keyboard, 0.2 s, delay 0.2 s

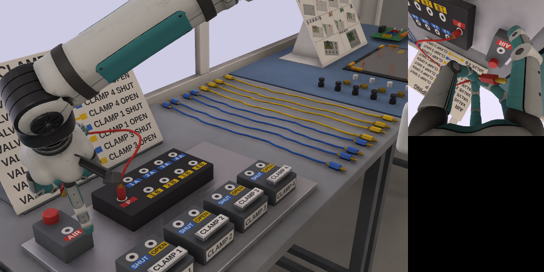R -234 414 668, -11 81 58, -98 0 -19, 0, tips 0 -6 133, 88 -29 145, 5 7 133, -6 7 134, -88 -29 145. Base. Camera 558, 0 45 89, 100 1 0

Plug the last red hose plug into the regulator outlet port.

> d45 r6 w8 k2 e9 thumb 0 2 -1 middle 0 -1 -1 ring 1 -1 -1
